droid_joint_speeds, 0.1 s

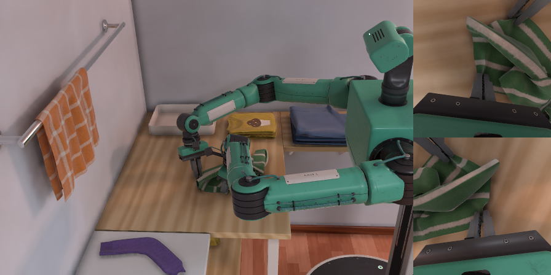R joints 79 32 -86 73 97 -83 -81, 680 -170 796, -13 23 -96, 86 50 0, 7. L joints 86 10 -99 94 71 -74 67, 573 -81 796, 25 -10 -96, -36 -93 0, 2. Torso joints 531. Base. Camera 458 1233 1807, 11 -85 -51, -99 -9 -6

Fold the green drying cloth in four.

[0.00, 0.00, 0.00, 0.00, 0.00, 0.00, 0.00, 0.93, 0.00, 0.00, 0.00, 0.00, 0.00, 0.00, 0.00, 0.99, 0.000, 0.000, 0.000, 0.00]
